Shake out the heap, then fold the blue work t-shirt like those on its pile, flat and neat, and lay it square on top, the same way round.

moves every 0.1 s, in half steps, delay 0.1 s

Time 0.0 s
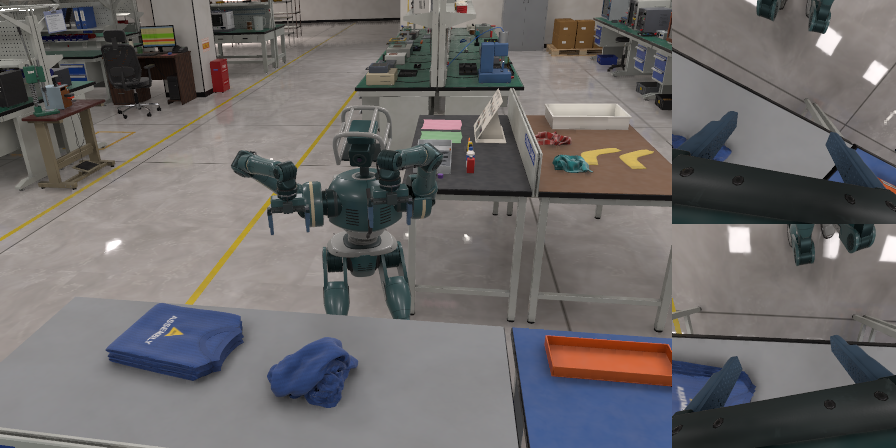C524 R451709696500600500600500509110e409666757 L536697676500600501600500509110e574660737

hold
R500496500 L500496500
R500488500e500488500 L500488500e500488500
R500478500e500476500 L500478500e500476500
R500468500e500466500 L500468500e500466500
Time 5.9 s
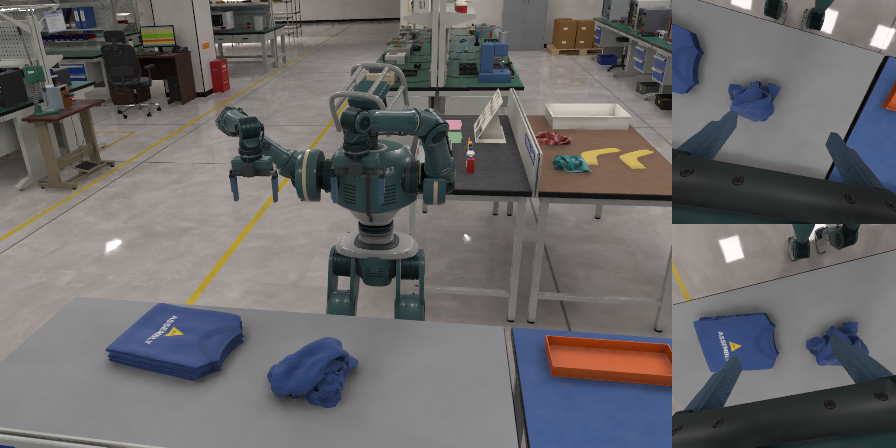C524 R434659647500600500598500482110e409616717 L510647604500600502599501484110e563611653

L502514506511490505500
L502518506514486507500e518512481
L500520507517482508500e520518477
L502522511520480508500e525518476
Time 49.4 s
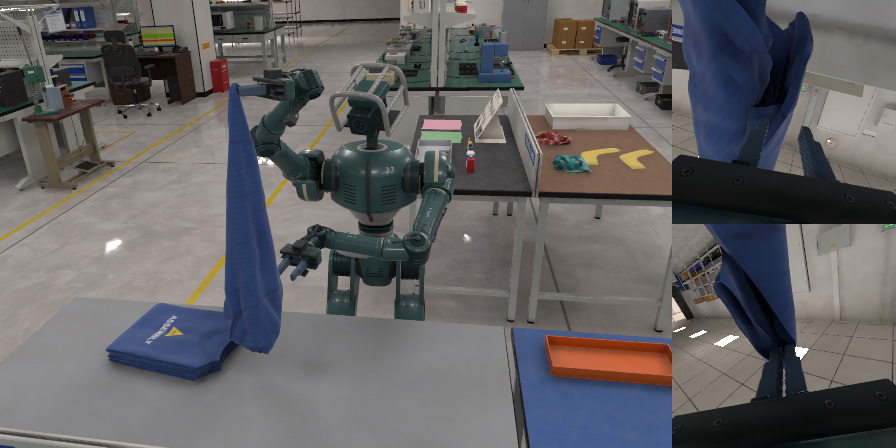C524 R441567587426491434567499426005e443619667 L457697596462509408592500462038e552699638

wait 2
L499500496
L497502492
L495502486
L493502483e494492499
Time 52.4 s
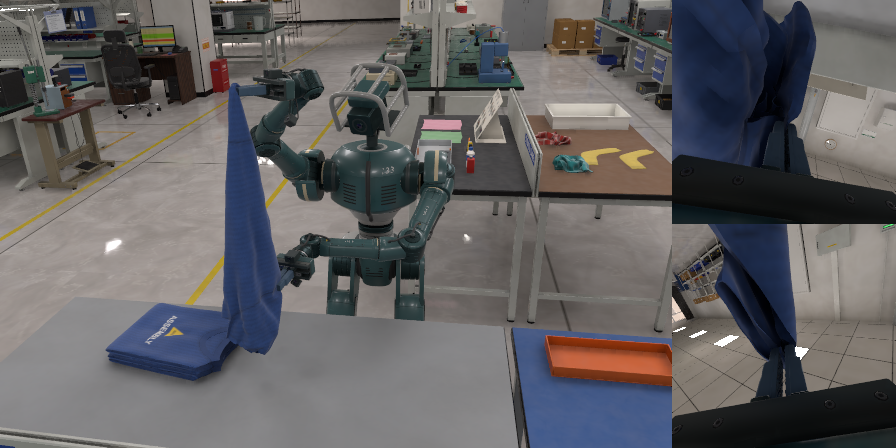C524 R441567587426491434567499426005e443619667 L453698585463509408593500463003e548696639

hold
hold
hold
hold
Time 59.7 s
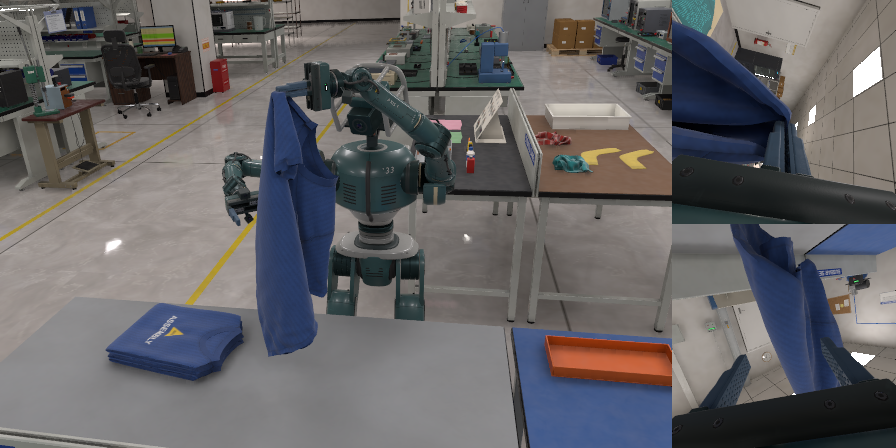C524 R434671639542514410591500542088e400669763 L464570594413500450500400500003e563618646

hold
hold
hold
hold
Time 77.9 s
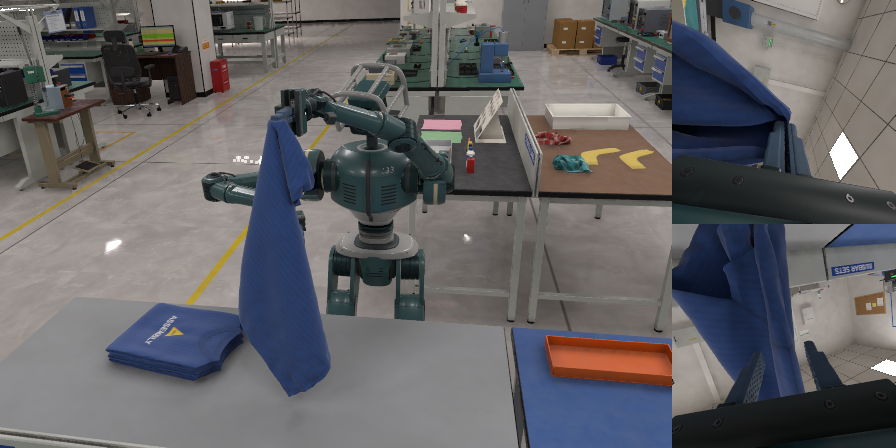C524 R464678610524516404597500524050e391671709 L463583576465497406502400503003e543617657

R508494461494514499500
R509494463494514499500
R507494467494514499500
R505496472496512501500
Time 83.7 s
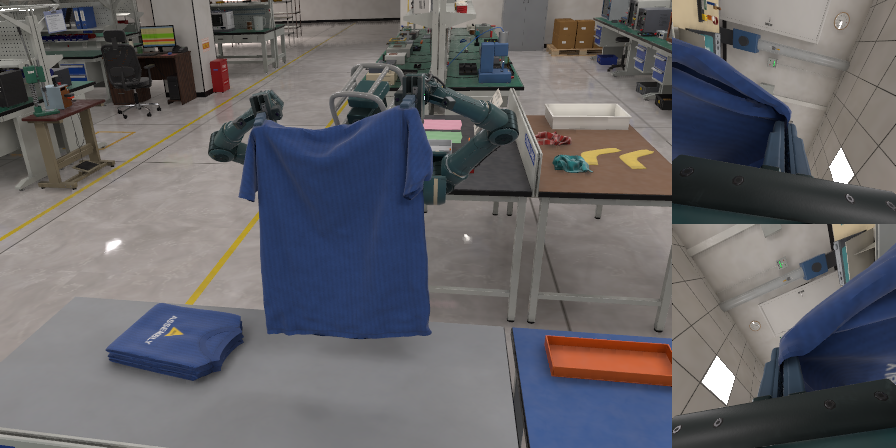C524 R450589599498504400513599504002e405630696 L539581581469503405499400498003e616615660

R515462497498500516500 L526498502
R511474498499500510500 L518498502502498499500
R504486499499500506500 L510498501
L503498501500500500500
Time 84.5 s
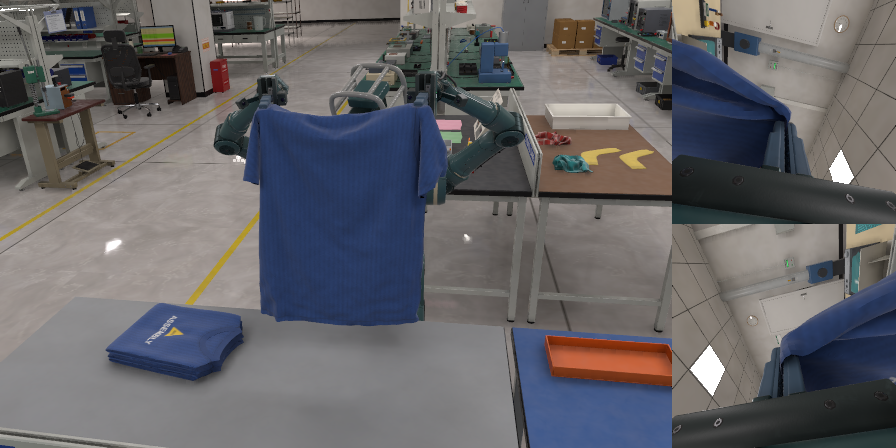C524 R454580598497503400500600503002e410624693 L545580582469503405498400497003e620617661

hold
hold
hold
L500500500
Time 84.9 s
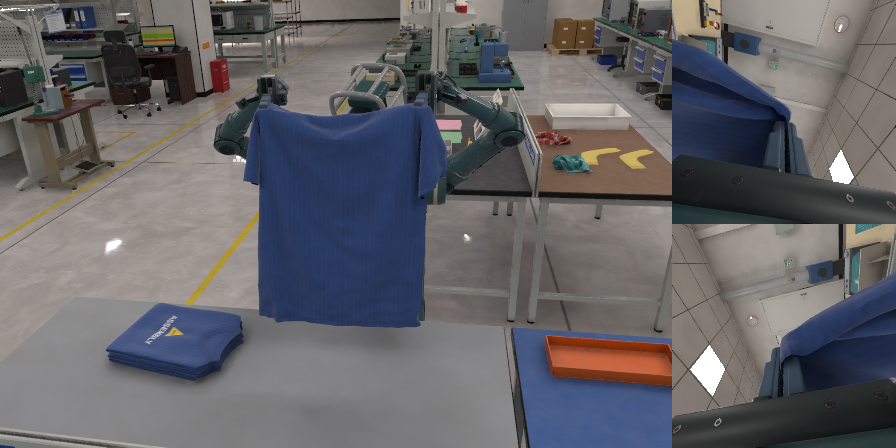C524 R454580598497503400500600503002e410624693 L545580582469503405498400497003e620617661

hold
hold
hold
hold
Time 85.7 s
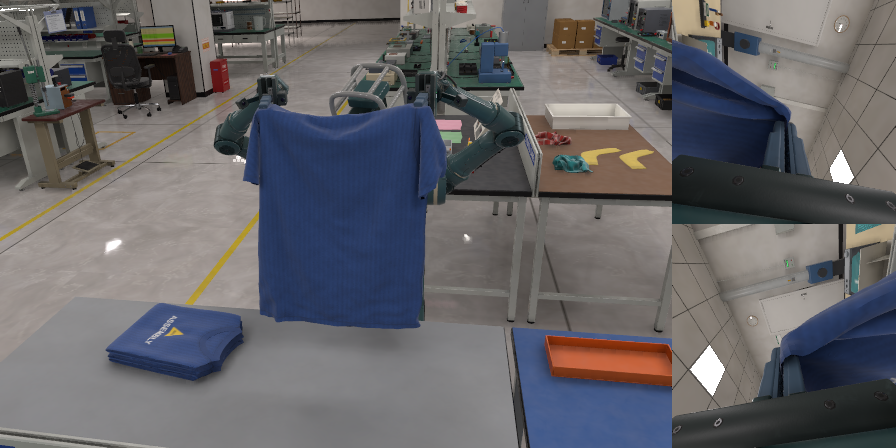C524 R454580598497503400500600503002e410624693 L545580582469503405498400497003e620617661

hold
hold
hold
R492500503 L507500500
R486492500 L513492494
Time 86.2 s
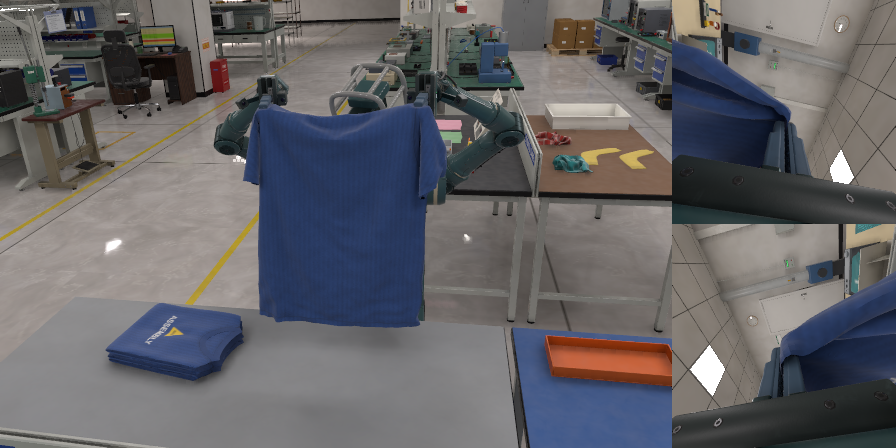C524 R454580598497503400500600503002e410624693 L545580582469503405498400497003e620617661

R486450483e525474490 L505450479
R491408465e556452472 L495408465
R492394460e573446465 L493396461
R493400461 L493404464
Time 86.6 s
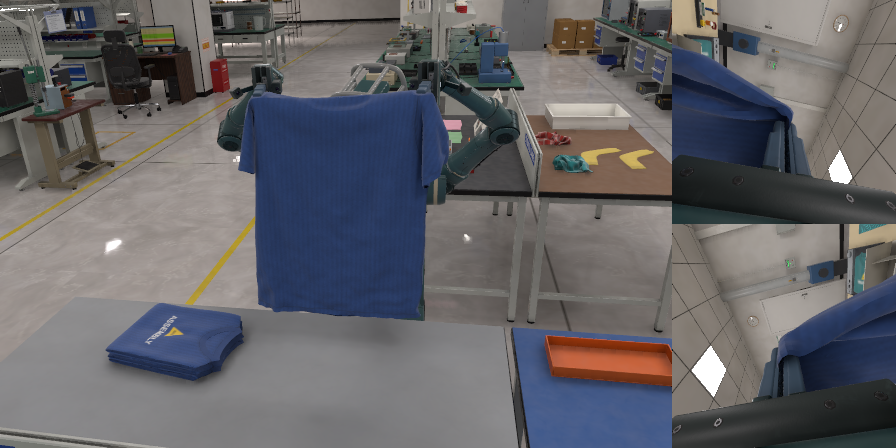C524 R451570594497504400500600504002e415619691 L546570577469504405498400496003e614613660

R498452487 L497454485
R505532521 L505532518e538510510
R505580543 L511578541e583528519
R508592548 L511592548e582534517
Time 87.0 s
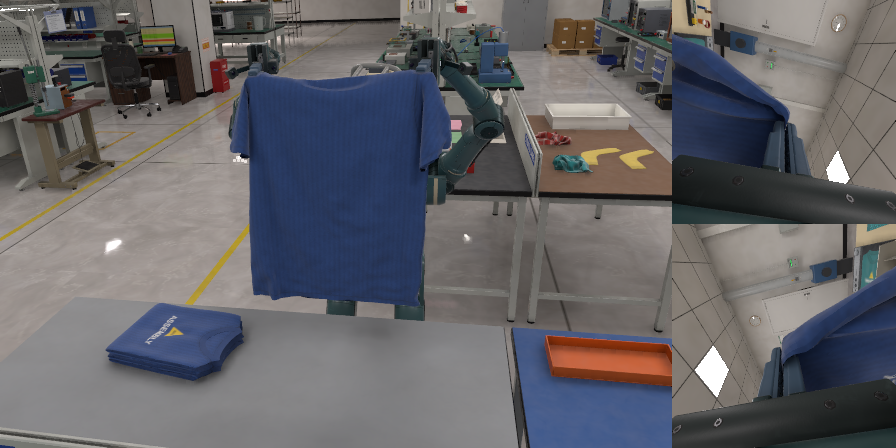C524 R451562591497503400500600503002e422615688 L546562574470503405499400497003e607610659

R509594545 L509594545e571536515
R509594542 L509592542e561536515
R507568532 L507564529
L503524512
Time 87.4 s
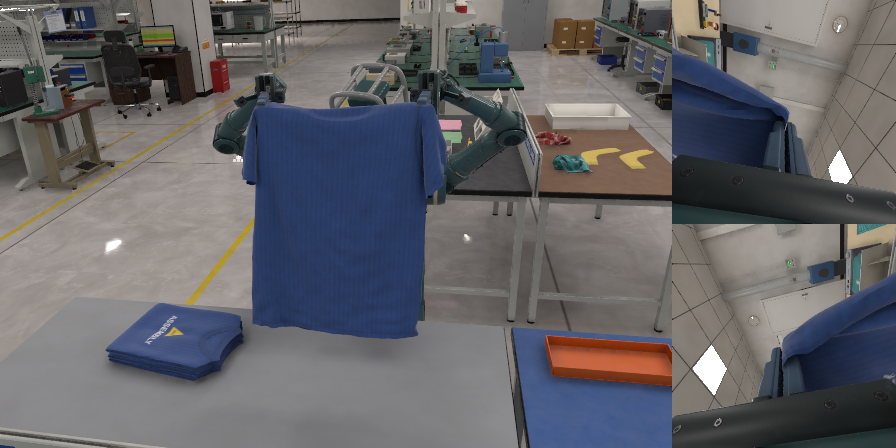C524 R453582602497502400500600502002e408625696 L548582585470503405499400498003e623618663

R498476487 L497478488
R494432466 L492434467
R493410457 L491412455
R491406455e560452467 L491408455e432462488
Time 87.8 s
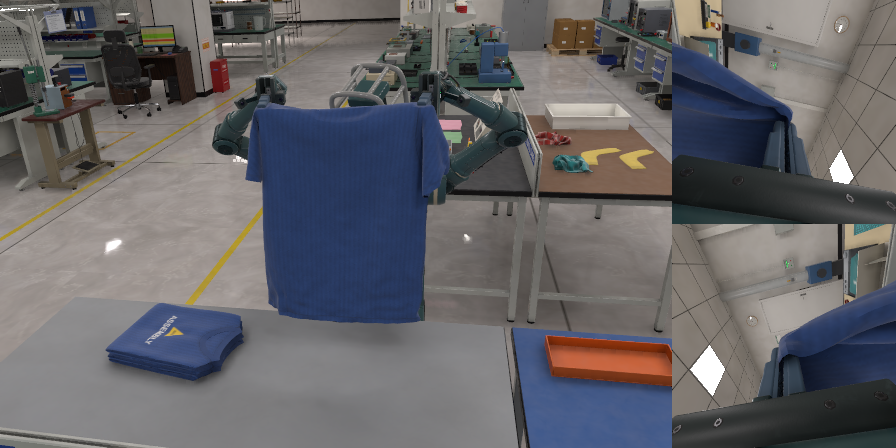C524 R452578600497504400500600504002e410624694 L547578583469504405498400497003e621616662

R491406455e570450468 L491406458e423462489
R491408458 L492406460e412466487
R494438473 L495438472e434478491
L498480489
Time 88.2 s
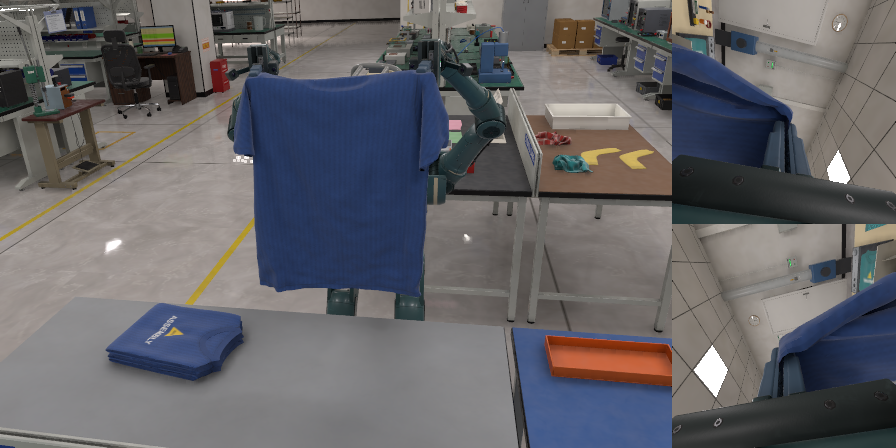C524 R451558590497504400500600504002e425613687 L546558573469504405498400496003e603608659

R500526514 L505526514
R505568535 L509568535
R507592546 L510590544
R510596547 L509594545e578532520
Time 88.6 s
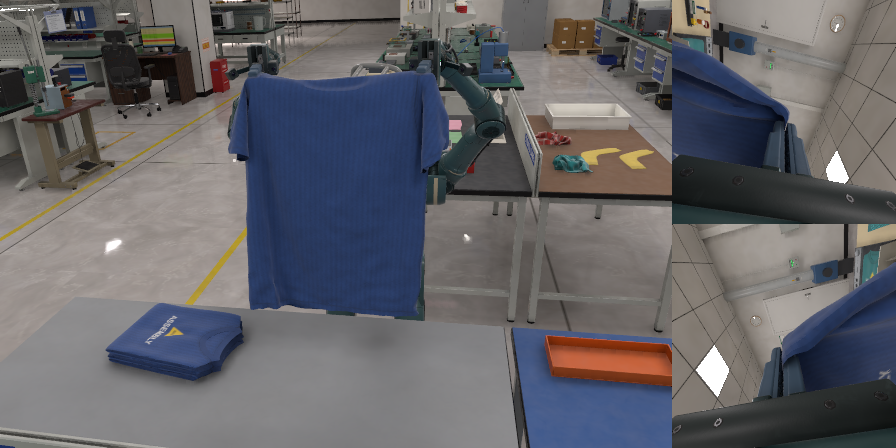C524 R451562592497503400500600503002e421616688 L546562575470503405499400498003e609610660

R509594545 L509592545
R507590543e452538537 L510588544
R505558528 L506558527
R503516508 L502516506
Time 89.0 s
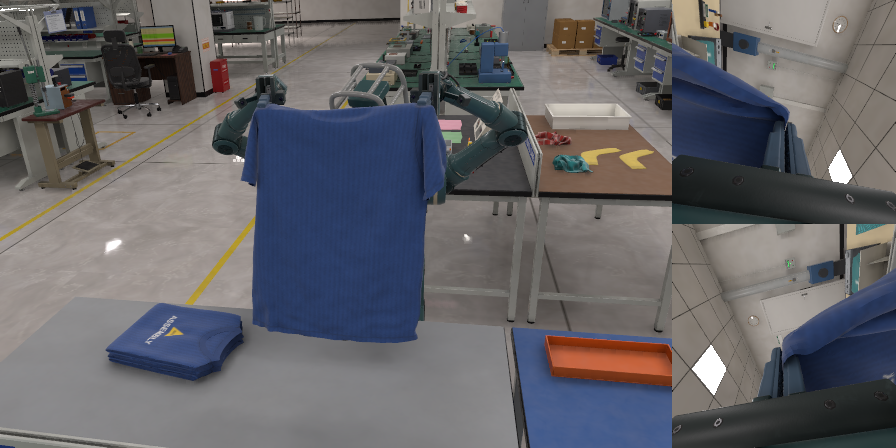C524 R453583602497502400500600502002e407626697 L548583585470503405499400498003e624618663

R497468481 L495468482
R492428462 L493428464
R491408455 L490410456
R491406455 L490406456e430462489
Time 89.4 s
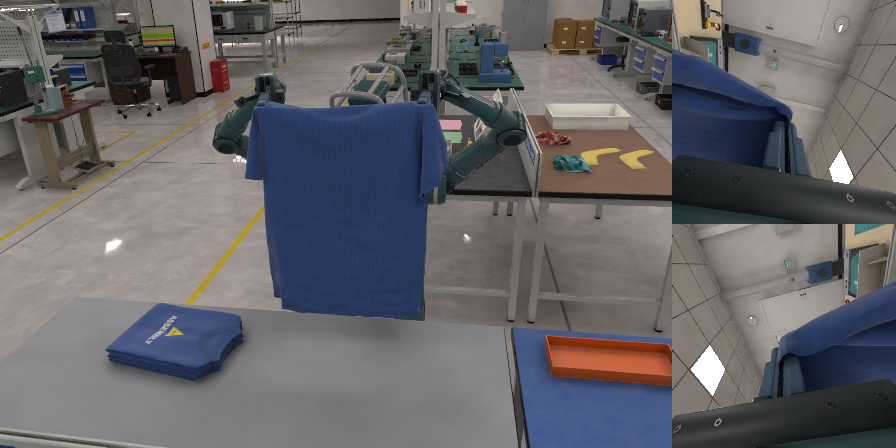C524 R452578599497504400500600504002e410623694 L547577582469504405498400496003e620616662

R493406457 L493406457e418462490
R492412460 L493410461e413468489
R493444476 L495446475e442482493
R497486495 L501488494
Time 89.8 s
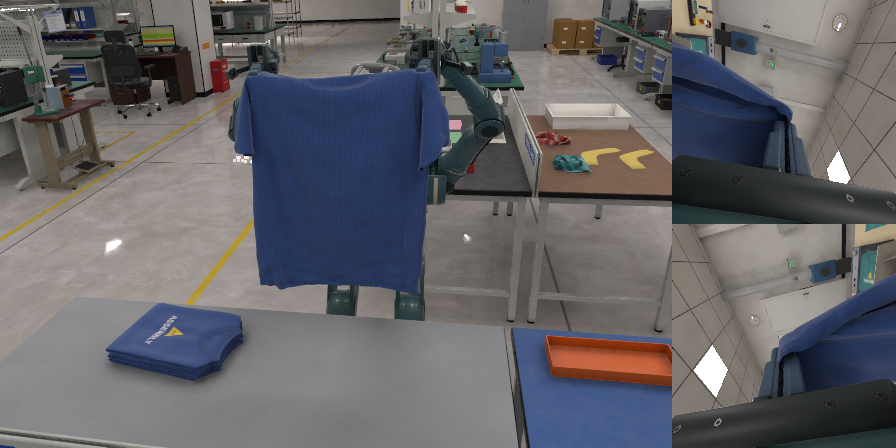C524 R451558590497504400500600504002e426613686 L545557573469504405498400496003e603608659

R501536519 L507536517
R505578535e427536535 L509574535
R506596542e424544541 L509592542
R507596543e435544539 L509596542
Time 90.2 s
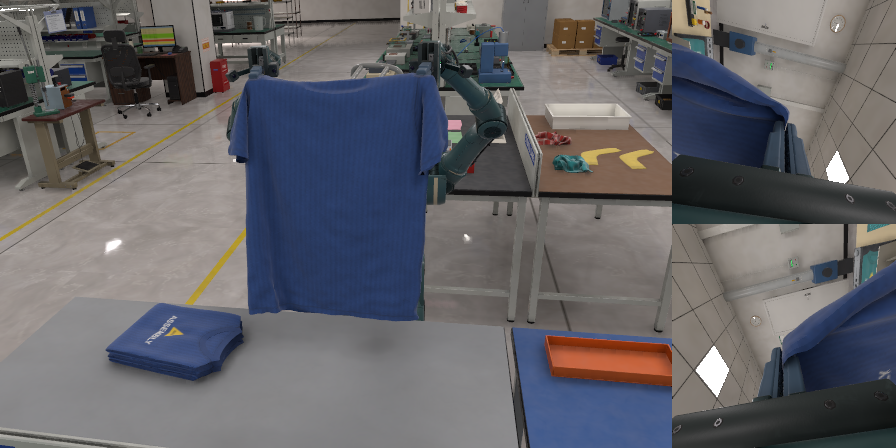C524 R451564592497503400500600503002e420616689 L546564575470503405499400498003e609610660

R509594542e444542535 L508594540
R506560523 L505560521
R499512496 L499512496
R497490485 L497490485
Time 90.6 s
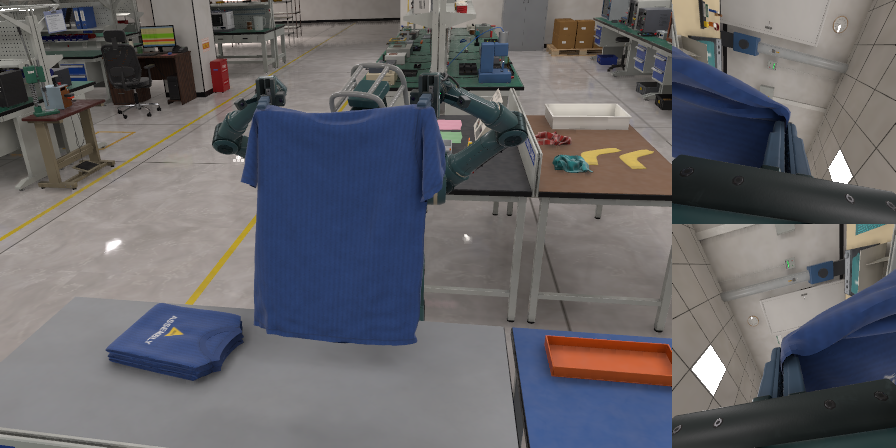C524 R452582600497502400500600502002e408625696 L547581583470503405499400498003e623617663

R499492491
hold
hold
hold
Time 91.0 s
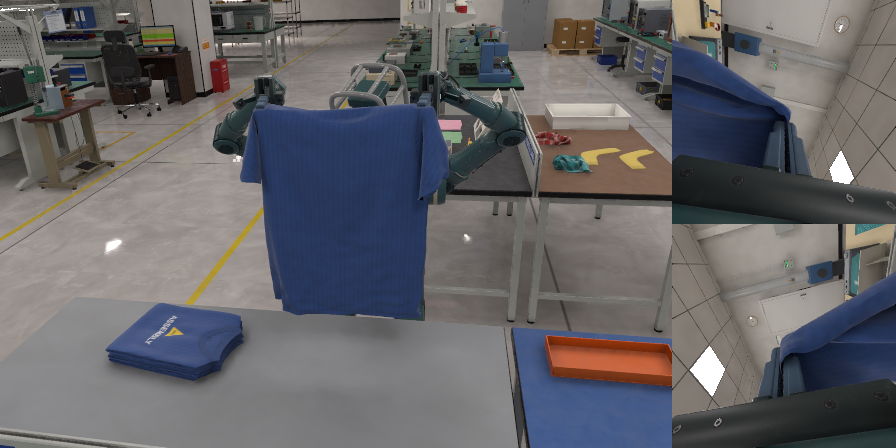C524 R452580598497503400500600503002e409624695 L547580581469503405498400497003e621617662

hold
hold
hold
hold
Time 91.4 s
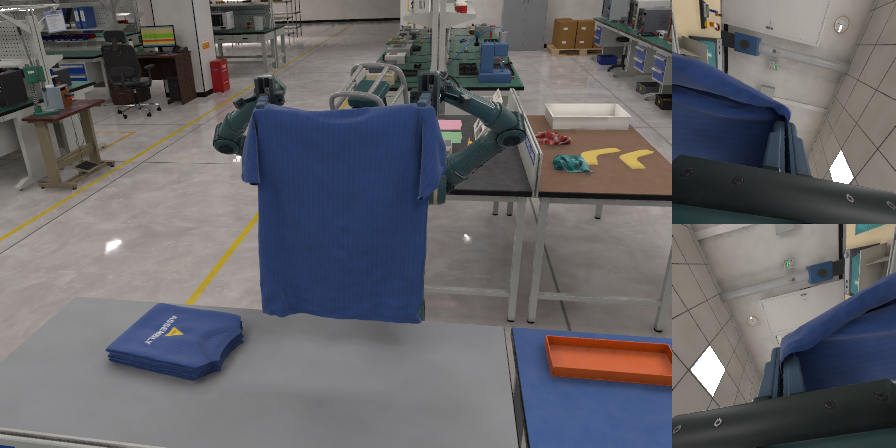C524 R452580598497503400500600503002e409624695 L547580581469503405498400497003e621617662

hold
hold
hold
hold
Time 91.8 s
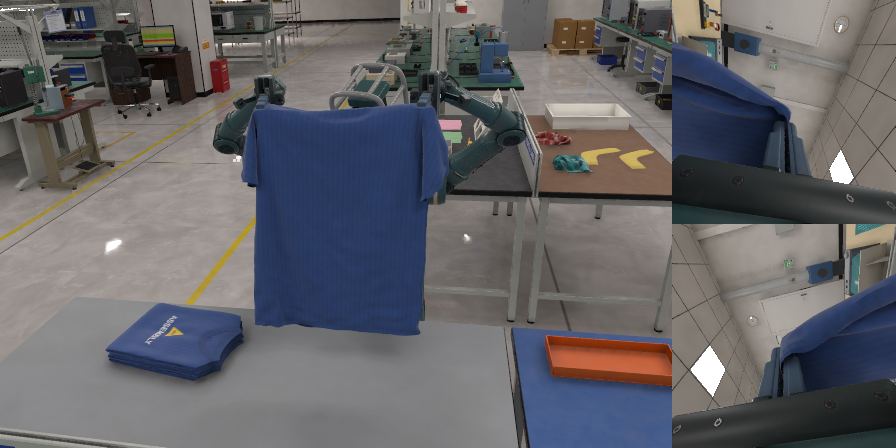C524 R452580598497503400500600503002e409624695 L547580581469503405498400497003e621617662

hold
hold
hold
hold
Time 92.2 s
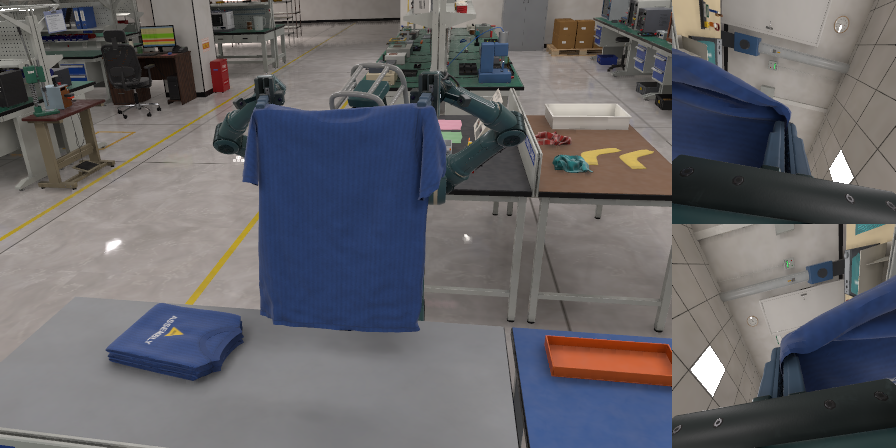C524 R452580598497503400500600503002e409624695 L547580581469503405498400497003e621617662

hold
hold
hold
hold
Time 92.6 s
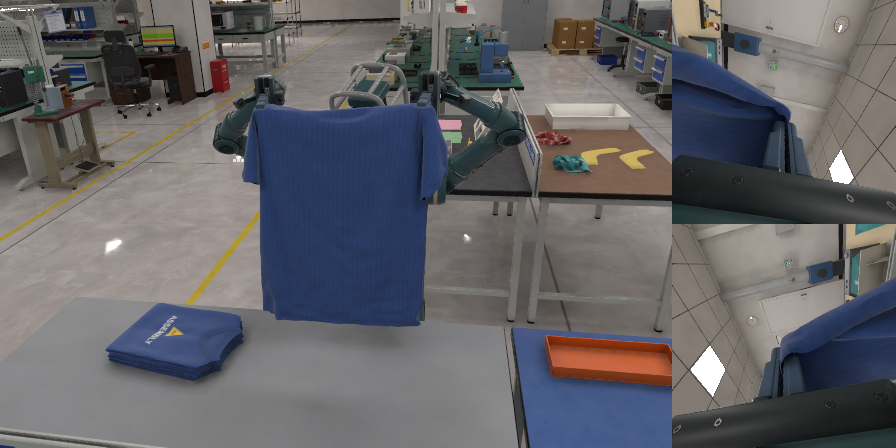C524 R452580598497503400500600503002e409624695 L547580581469503405498400497003e621617662

hold
hold
hold
hold
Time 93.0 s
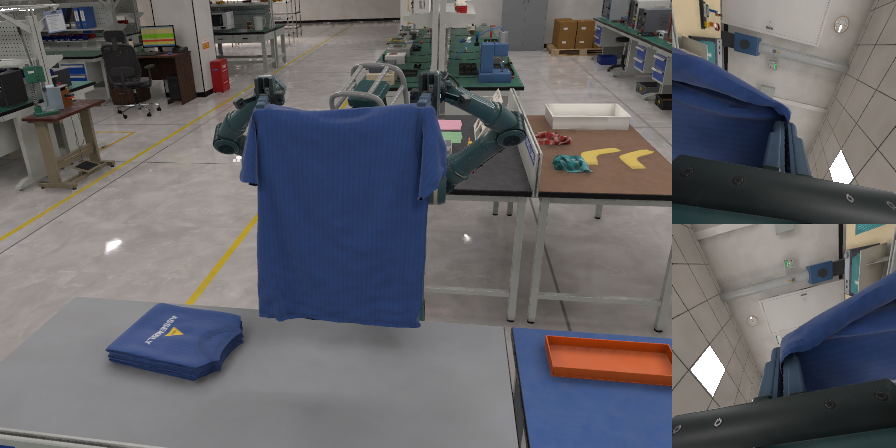C524 R452580598497503400500600503002e409624695 L547580581469503405498400497003e621617662

hold
hold
hold
hold
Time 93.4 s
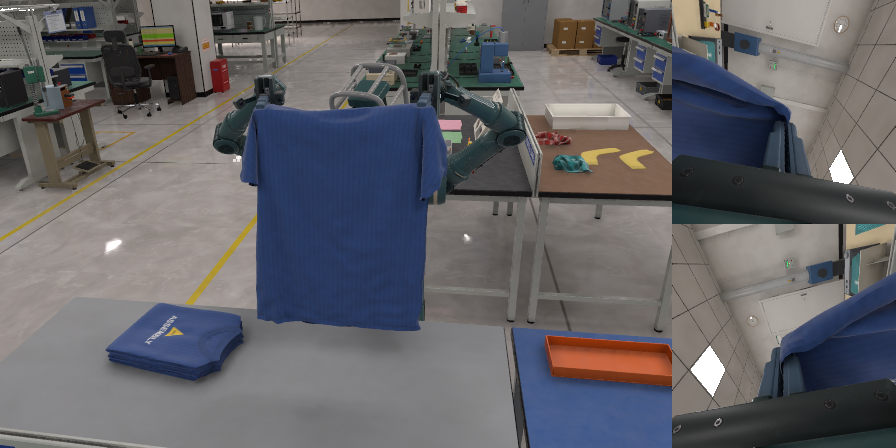C524 R452580598497503400500600503002e409624695 L547580581469503405498400497003e621617662

hold
hold
hold
hold
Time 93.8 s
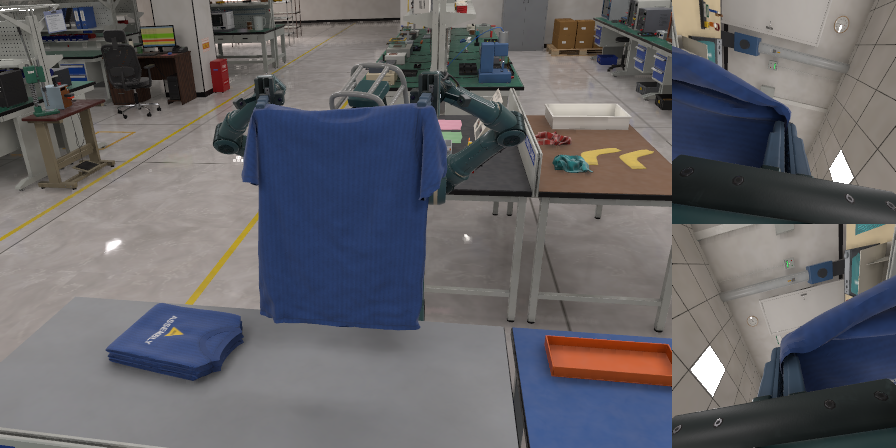C524 R452580598497503400500600503002e409624695 L547580581469503405498400497003e621617662

hold
hold
hold
hold
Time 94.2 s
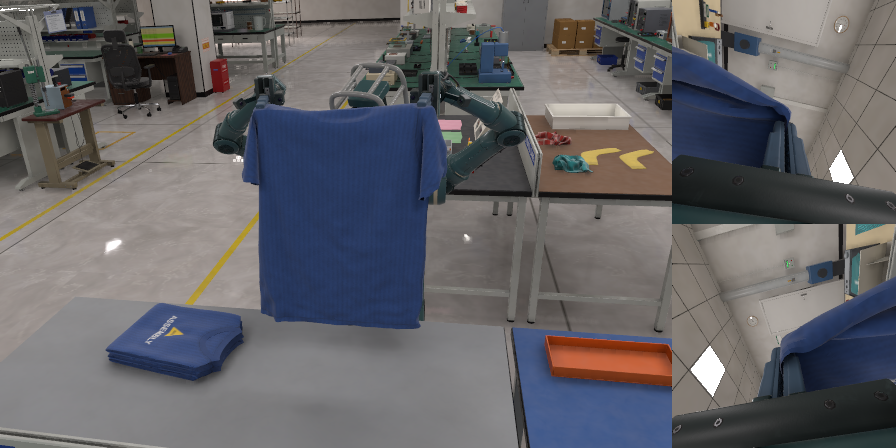C524 R452580598497503400500600503002e409624695 L547580581469503405498400497003e621617662

hold
hold
hold
hold
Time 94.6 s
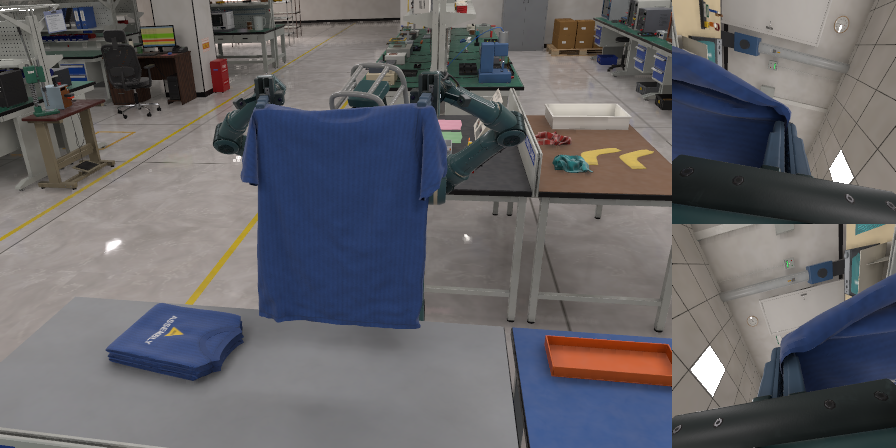C524 R452580598497503400500600503002e409624695 L547580581469503405498400497003e621617662

hold
hold
hold
hold
hold
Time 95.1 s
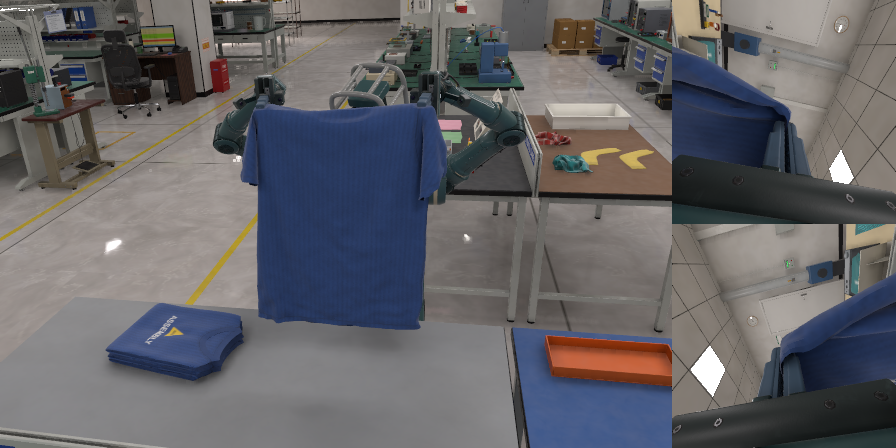C524 R452580598497503400500600503002e409624695 L547580581469503405498400497003e621617662

hold
hold
hold
hold
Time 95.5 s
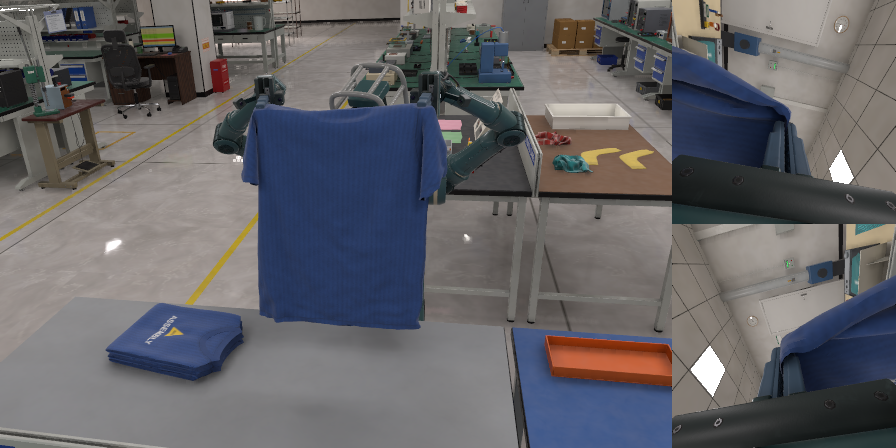C524 R452580598497503400500600503002e409624695 L547580581469503405498400497003e621617662

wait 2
R498502494 L502502506500498500500
R497504485501500502500 L502504511501496502500
R497508473502498503500 L501508516502494503500
R495512465502496503500 L501512523502492503500
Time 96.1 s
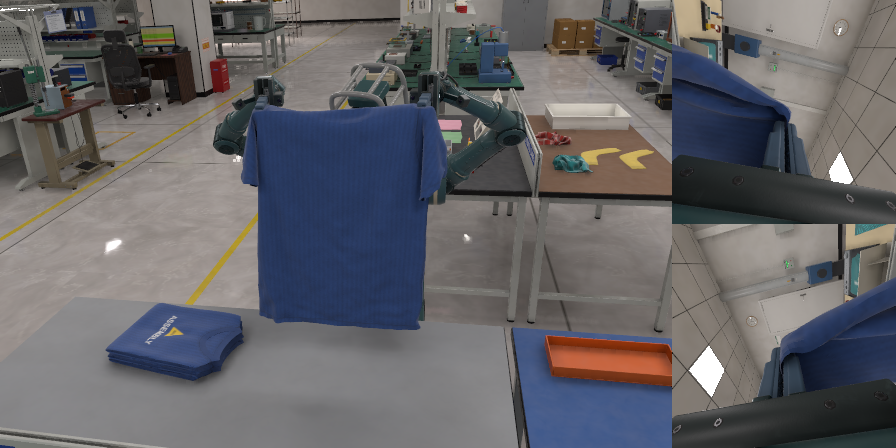C524 R452581596497504400499600504002e410624694 L547581583471504404500400496003e622617663

R494516456502496503500 L502516528504488502500
R494516451502496503500 L500518532504486502500
R494518448503496505500 L496518534504486502500
R496518447502496506500 L496518534505488504500
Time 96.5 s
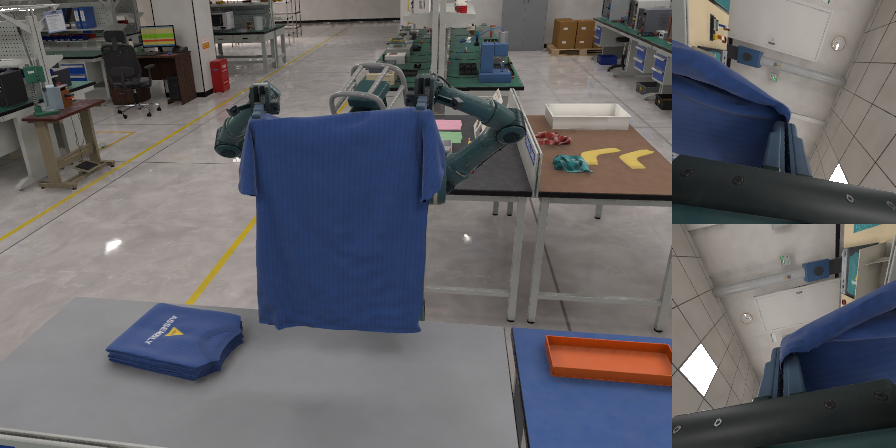C524 R451584586500506400497600506002e411625689 L547585589480506402502400494003e622615664

R499518448501496504500e515502476 L495518535503488505500
R501518448502496503500e518500476 L492520534503486505500e487492499
R504518449503496505500 L489520534505486504500
R507518449503494505500 L486520533504486502500
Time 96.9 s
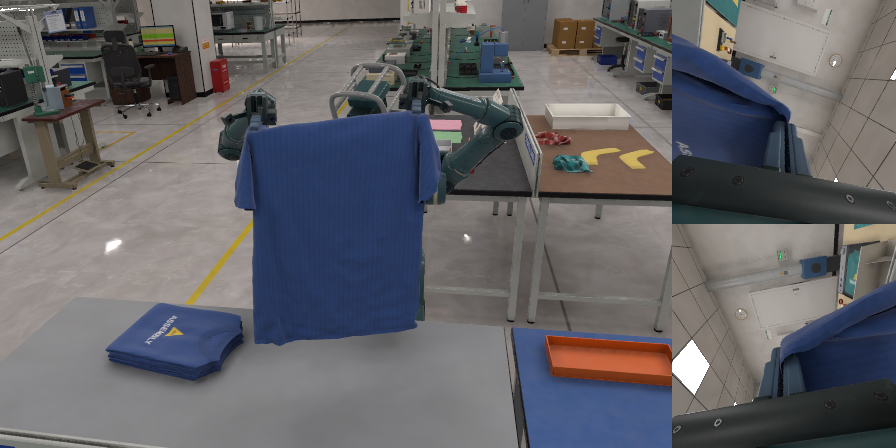C524 R451588574504508400493599508002e415626683 L546589597489508401507401491003e620613666

R511518449503494505500 L484518533504486502500
R510518450503496505500 L484518533505486504500e474474515
R513518451503496505500 L482518534505486504500e471472517
R515518451502496503500 L479518533503486505500e467476512
